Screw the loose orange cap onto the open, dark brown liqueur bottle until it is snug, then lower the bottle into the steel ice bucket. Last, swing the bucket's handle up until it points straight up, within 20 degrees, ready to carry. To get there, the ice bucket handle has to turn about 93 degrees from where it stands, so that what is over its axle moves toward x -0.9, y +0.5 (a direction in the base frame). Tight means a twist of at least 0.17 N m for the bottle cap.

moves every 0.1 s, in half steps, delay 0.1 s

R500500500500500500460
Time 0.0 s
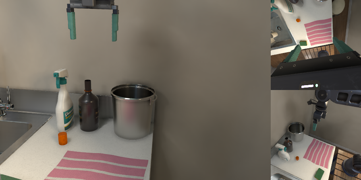C519 R471521416500600500600500490110e462455292

R493514505500496500460
R483536511500490500460
R466568523500480500460
R452598531500470500471
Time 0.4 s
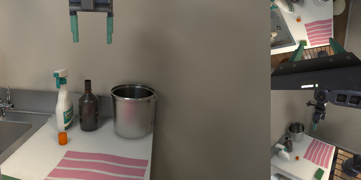C519 R470524418500600500600500493076e462455292

R442618537500462500500
R436628539500460500500
R436630539500460500500
R437632541500460500500
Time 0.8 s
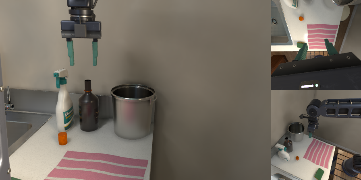C519 R460544424500600500599500515058e462456301

R435632542500458500500
R435632542500458500500
R437630541501458502500
R435632542503460501500
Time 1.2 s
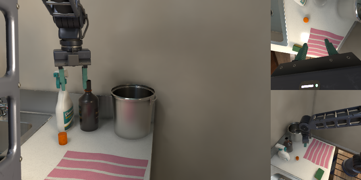C519 R449567432501600499592500538058e461458315

R435632542501460502500
R435632542502460499500
R440622538500462500500
R447608533502466499500
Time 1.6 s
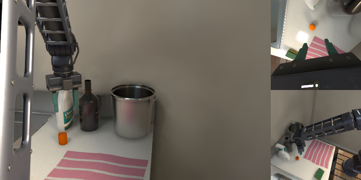C519 R439590439500600500581500559058e460463333

R462584524501476502500
R478560514
R493536505
R500518500
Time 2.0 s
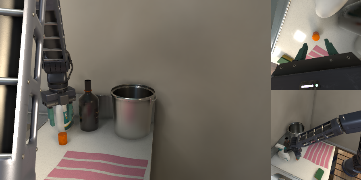C519 R432604443500600500572500570058e458469346

hold
R500502500
R500500500
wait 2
R500522500
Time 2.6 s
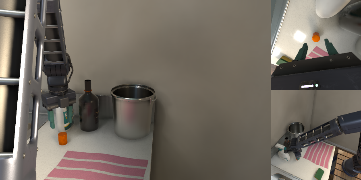C519 R432605443500600500572500569058e458470348

R500544500
R500566500
R500570500
R500566500
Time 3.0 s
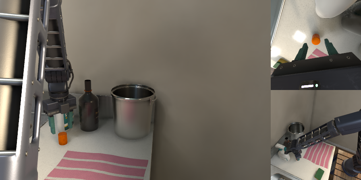C519 R432613443500600500572500569058e457471351

R500558500
R500538500
hold
hold
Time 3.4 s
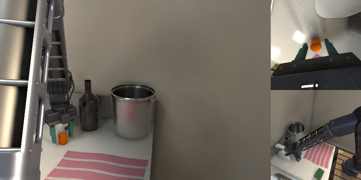C519 R433622443500600500572500569058e457475357

R498500501500498500460
R500500500500498500460
R500500500500500500460
hold
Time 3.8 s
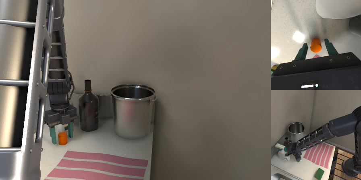C519 R432622443500600500571500570058e457475358

R500498500500500500460
R500498500500500500467
hold
hold
hold
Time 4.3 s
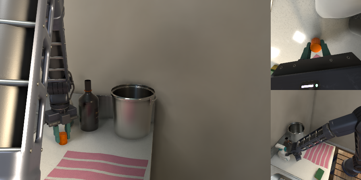C519 R433622443500600500572500570031e457475358

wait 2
R504476500500490500500
R514450503500480500500
R532420508500456500500
R548404512500434500500
R561390516500414500500
